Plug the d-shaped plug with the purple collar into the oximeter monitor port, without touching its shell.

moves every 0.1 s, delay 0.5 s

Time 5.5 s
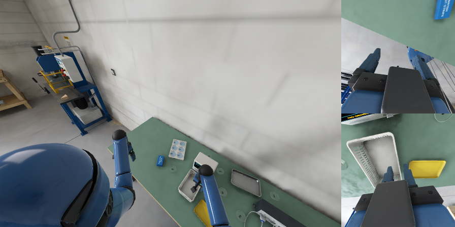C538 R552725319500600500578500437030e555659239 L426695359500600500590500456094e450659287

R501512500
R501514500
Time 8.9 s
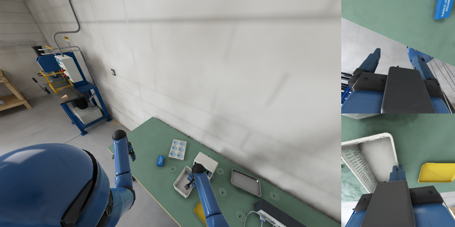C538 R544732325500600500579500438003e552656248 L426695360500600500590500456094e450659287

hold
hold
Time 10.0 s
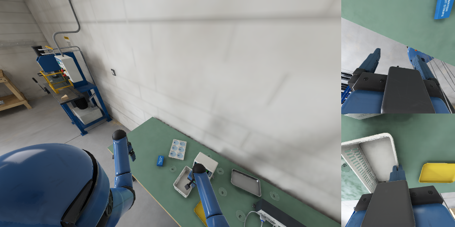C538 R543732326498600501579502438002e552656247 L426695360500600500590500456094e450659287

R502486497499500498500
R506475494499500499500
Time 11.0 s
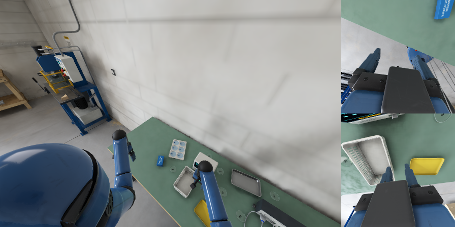C538 R554717318498600496579499438036e556659240 L426695360500600500590500456094e450659287

R543500470495500503500
R543500471496500503500
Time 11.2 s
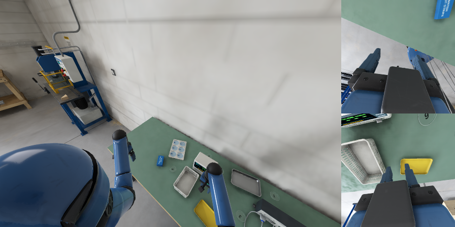C538 R563715312495600493578499438036e558660236 L426695360500600500590500456094e450659287

R543500471496500503500
R544501471496500502500
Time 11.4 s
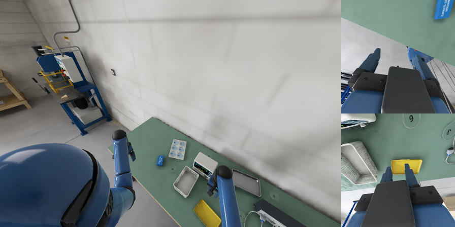C538 R573715305492599490578500438036e560661233 L426695360500600500590500456094e450659287

R544502471
R544503471498500500500
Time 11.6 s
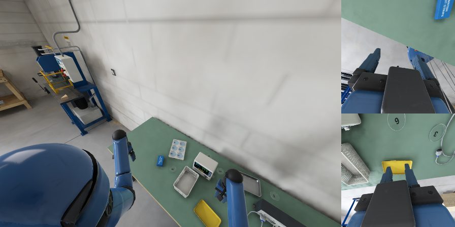C538 R582715299490599486578500438036e563661231 L426695360500600500590500456094e450659287

R544503471498500500500
R544504471497500501500
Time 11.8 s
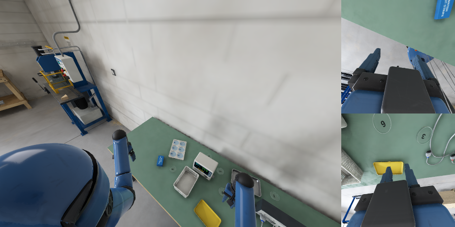C538 R592715292487598484578500438036e565661230 L426695360500600500590500456094e450659287

R544505471496500502500
R544507471494500503500
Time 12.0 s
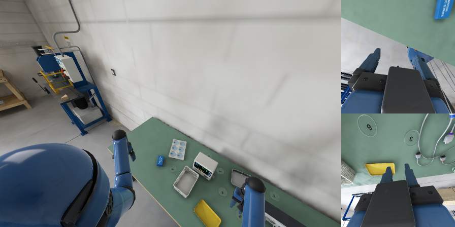C538 R601715286486597482578500438036e567661229 L426695360500600500590500456094e450659287

R542510471492500506500
R537519474492500506500
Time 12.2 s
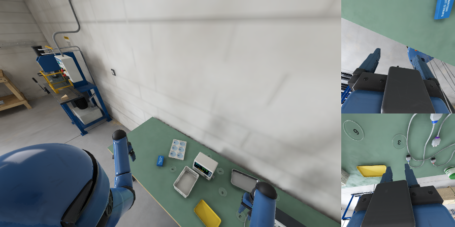C538 R611716280485597481578499437036e569661228 L426695360500600500590500456094e450659287

R529530480494500504500
R518533487
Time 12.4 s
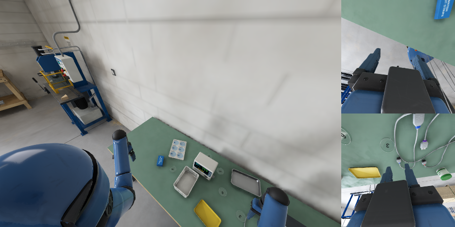C538 R620717273483596478578499437036e574660229 L426695360500600500590500456094e450659287

R508529494
R501519499
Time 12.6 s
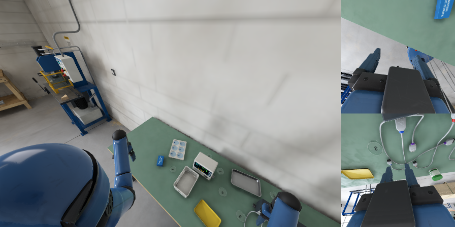C538 R629719267479594473578499437036e580658232 L426695360500600500590500456094e450659287

R499508500
hold
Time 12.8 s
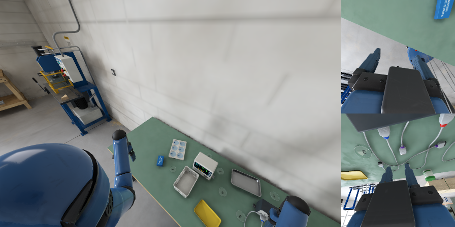C538 R635725262475592469578500437036e587655234 L426695360500600500590500456094e450659287

hold
R501501500
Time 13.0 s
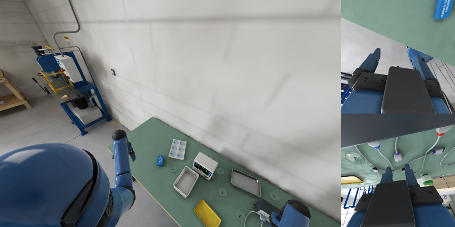C538 R637732261475591468578499437036e590653235 L426695360500600500590500456094e449659287

R501508499500500501500
R500515499
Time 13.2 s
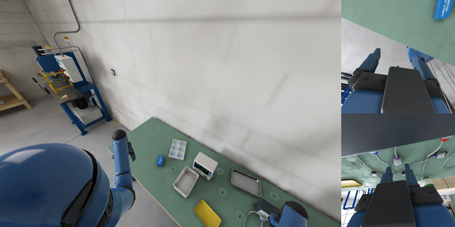C538 R637734261475591468578499437036e591653236 L426695360500600500590500456094e450659287

R500517499
R499516499
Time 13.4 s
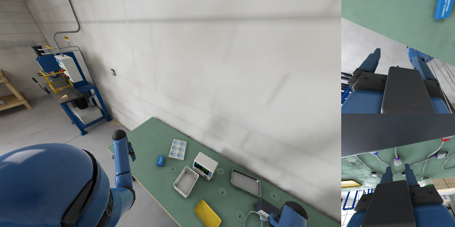C538 R638734261476592468578499437036e591653236 L426695360500600500590500456094e450659287

R500511500
R500507500
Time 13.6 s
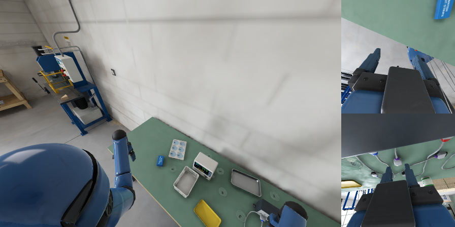C538 R638736261475591468578499437036e592653236 L426695360500600500590500456094e450659287

hold
hold
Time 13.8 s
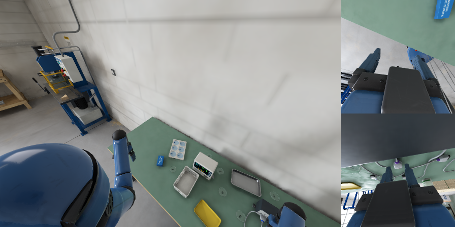C538 R637740260474591468578500437036e593651238 L426695360500600500590500456094e450659287

R500500500500500500464
hold
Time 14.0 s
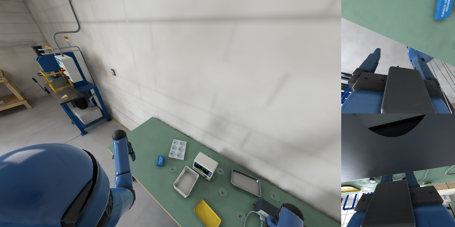C538 R637742260475591468578500437036e595650239 L426695360500600500590500456094e450659287

hold
hold
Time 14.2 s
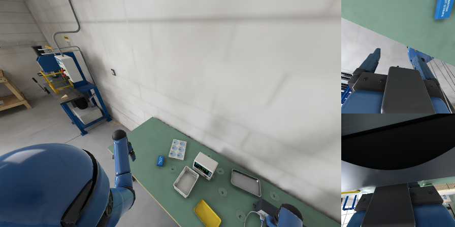C538 R638743260475591468578500437036e596650239 L426695360500600500590500456094e450659287

hold
hold
hold
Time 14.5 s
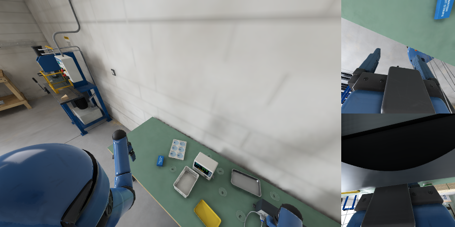C538 R637743260475591468578500437036e596650239 L426695360500600500590500456094e450659287

hold
R500487500
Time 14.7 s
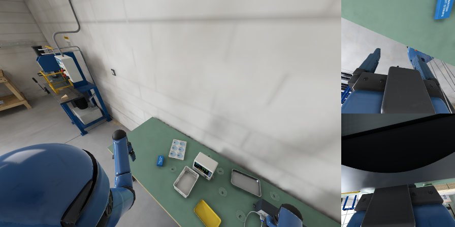C538 R638743260475591468578500437024e596650239 L426695360500600500590500456094e450659287

R500473500
R499460500502498501500
R498451500503494501500
R497450501507489498500
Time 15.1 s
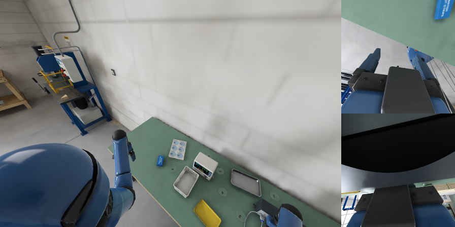C538 R638743260475591468578500437024e596650239 L426695360500600500590500456094e450659287

R496453503511483495500
R495455504514479492500
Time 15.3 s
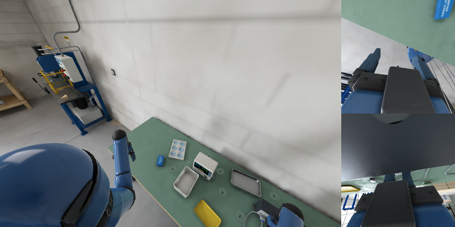C538 R637738260475591468578500437024e592652237 L426695359500600500590500456094e449659287

R495456504515476490500
R495456505514473488500
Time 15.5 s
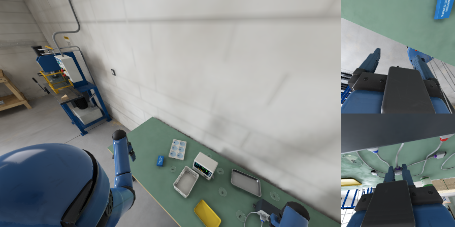C538 R637727261476592470580502441024e588655234 L426695360500600500590500456094e450659287

R495456505513472488500
R494456505511471488500
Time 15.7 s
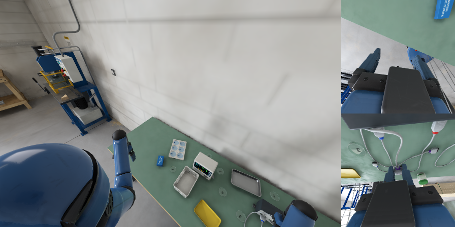C538 R637717261483595475587503451024e581658229 L426695360500600500590500456094e450659287

R494455505509471487500
R494454506507471486500
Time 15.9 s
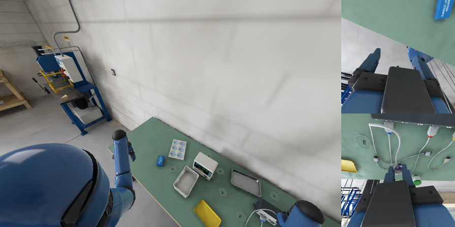C538 R636707262495599485595500468024e575661225 L426695360500600500590500456094e450659287

R493454506506471486500
R493453506505471484500
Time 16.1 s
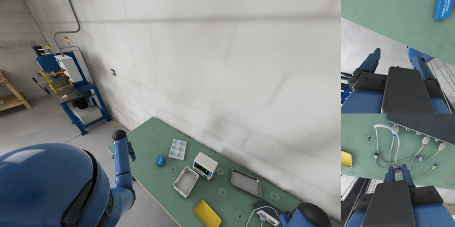C538 R635697264507600495599493488024e569662221 L426695360500600500590500456094e450659287

R494454506504472483500
R498462507503477485500
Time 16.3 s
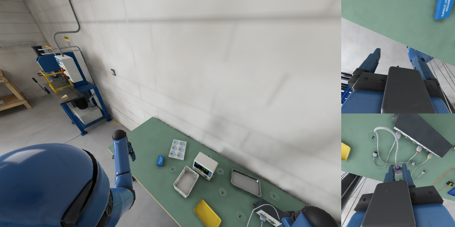C538 R633687265517599504598483509024e566663219 L426695360500600500590500456094e450659287

R504472509503484488500
R505484507502491493500
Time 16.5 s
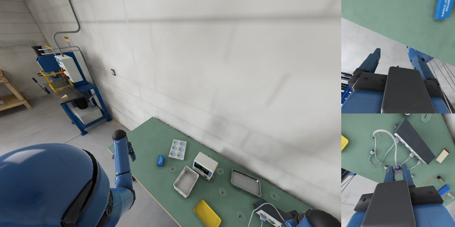C538 R632677266525596514591472529024e563663217 L426695360500600500590500456094e450659287

R503494503
R501499501
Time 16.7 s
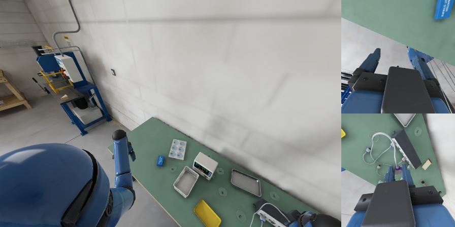C538 R630667267534591523579460546024e562663216 L426695360500600500590500456094e450659287

hold
hold
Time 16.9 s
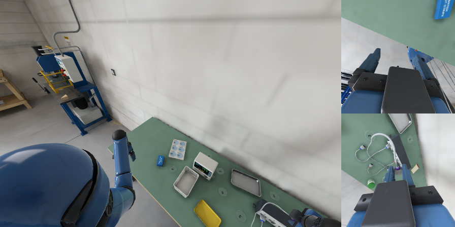C538 R631660269539587529568452555024e562663216 L426695360500600500590500456094e450659287

hold
hold
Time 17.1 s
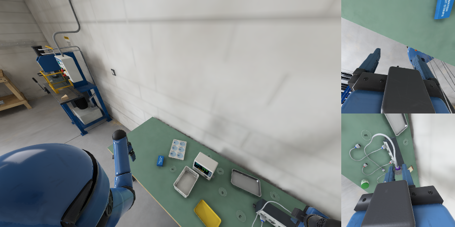C538 R631659270540587531565450557024e563663216 L426695360500600500590500456094e450659287

hold
hold
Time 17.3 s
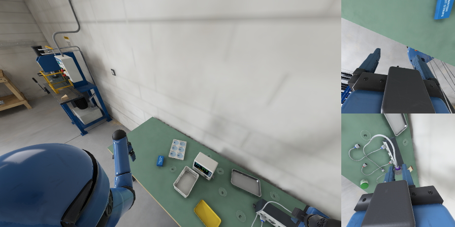C538 R631659270540587531565450557024e562663216 L426695360500600500590500456094e450659287

hold
hold
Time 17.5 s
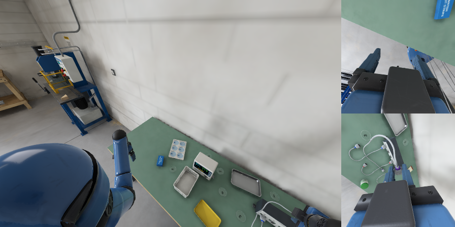C538 R631659270540587531565450557024e563663217 L426695360500600500590500456094e450659287

hold
hold
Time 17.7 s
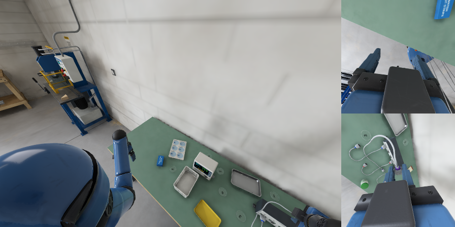C538 R631659270540587531566450557024e563663217 L426695360500600500590500456094e450659287

hold
hold
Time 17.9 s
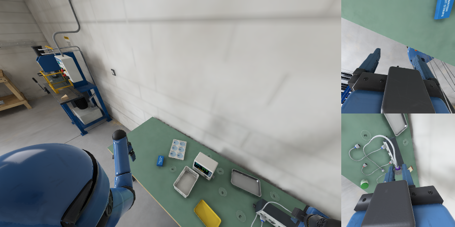C538 R631659270540587531566450557024e562663216 L426695360500600500590500456094e450659287

hold
hold
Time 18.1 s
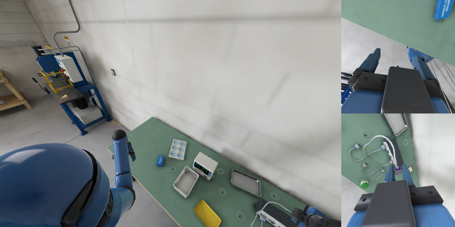C538 R631659270540587531566450557024e563663216 L426695360500600500590500456094e450659287

hold
R491505506497495498500
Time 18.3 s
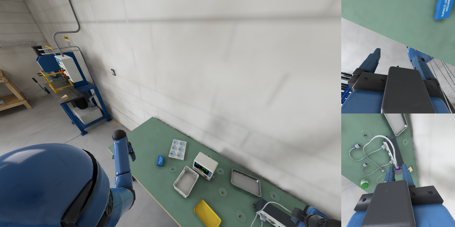C538 R631659270540587531566450557024e563663217 L426695360500600500590500456094e450659287

R480511512494490497500
R468517519491486495500
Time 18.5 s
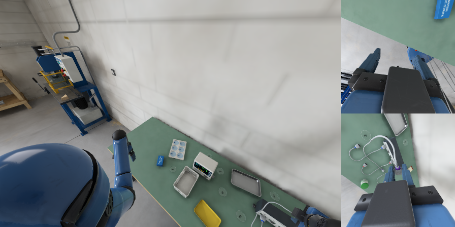C538 R631659270540587531566450557024e563663216 L426695360500600500590500456094e450659287

R460521524489482494500
R457523526489480495500
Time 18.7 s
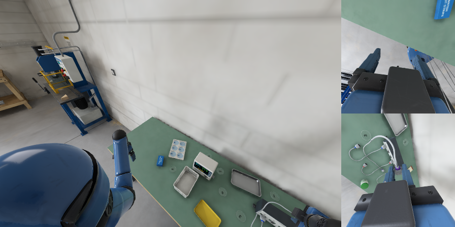C538 R631659270540587531566450557024e563663216 L426695360500600500590500456094e450659287

R457524526489479495500
R457524527488479495500
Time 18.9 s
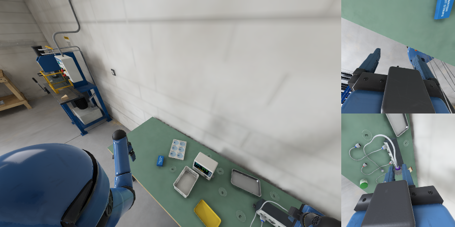C538 R627661273539587530560451564024e560664215 L426695360500600500590500456094e450659287

R458524527488479495500
R458525527489479496500
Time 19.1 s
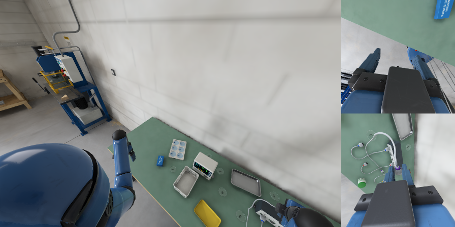C538 R619666278540588527548455575024e557664212 L426695360500600500590500456094e450659287

R458526527489479496500
R458526527490479496500
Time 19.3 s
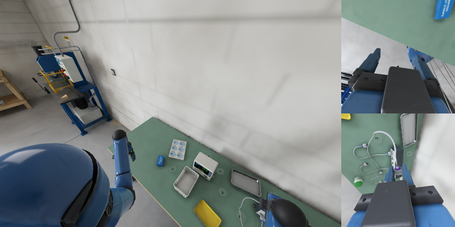C538 R609671284539588526534460585024e555664210 L426695360500600500590500456094e450659287

R459528527490478496500
R461530527491478496500
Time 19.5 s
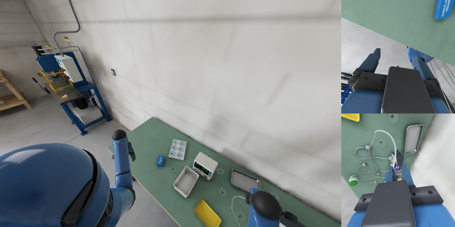C538 R600677290540589523518468593024e555664210 L426695360500600500590500456094e450659287

R464532528492478496500
R468536528495478495500
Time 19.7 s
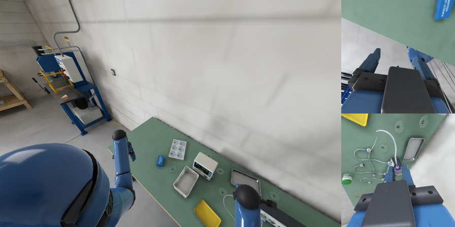C538 R590683296539589522502476597024e556664212 L426695360500600500590500456094e450659287

R471540527497478495500
R477543526500479494500
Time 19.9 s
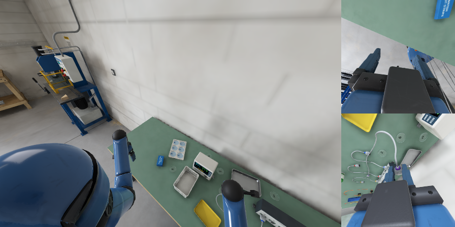C538 R582689302539590521485484598024e556664214 L426695360500600500590500456094e450659287

R482545526502480493500
R486548525504480493500
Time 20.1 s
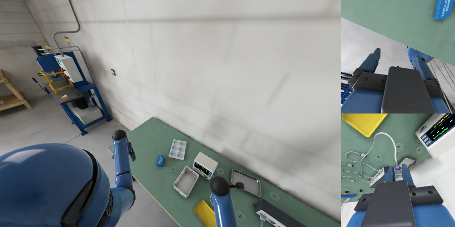C538 R574696308539590521469491595024e556663218 L426695360500600500590500456094e450659287

R490547523506481493500
R493538518506486494500
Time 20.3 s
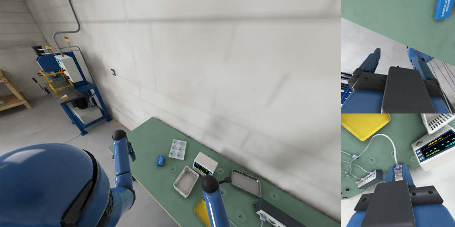C538 R567705314539589525453496588024e555663220 L426695360500600500590500456094e450659287

R495527513504490495500
R498514507
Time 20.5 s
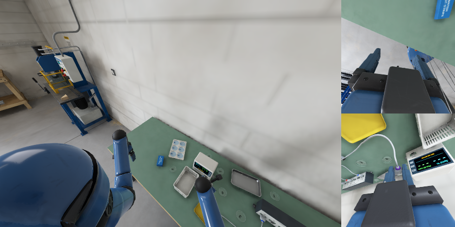C538 R563715319540586532440498580024e554663222 L426695360500600500590500456094e450659287

R500504502501498500500
hold
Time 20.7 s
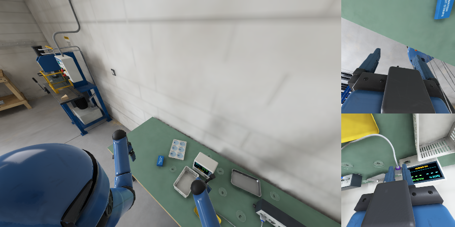C538 R561725325539582541429499570024e553663224 L426695360500600500590500456094e450659287

hold
R502502502497500503500
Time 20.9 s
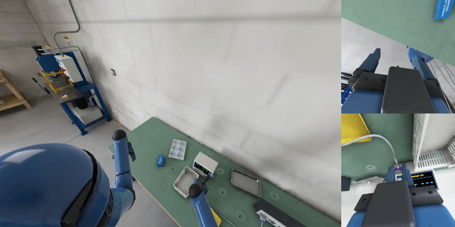C538 R559732328539579546424500564024e553663225 L426695360500600500590500456094e450659287

R504504505493500505500
R506505507490500507500
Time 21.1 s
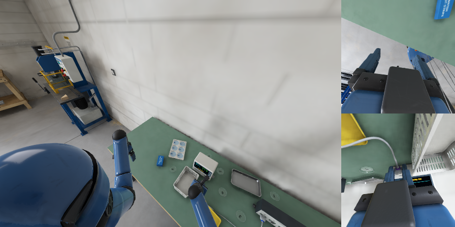C538 R559733328539579548422500563024e553662226 L426695359500600500590500456094e450659287

R507506507489500508500
R507505508490499508500
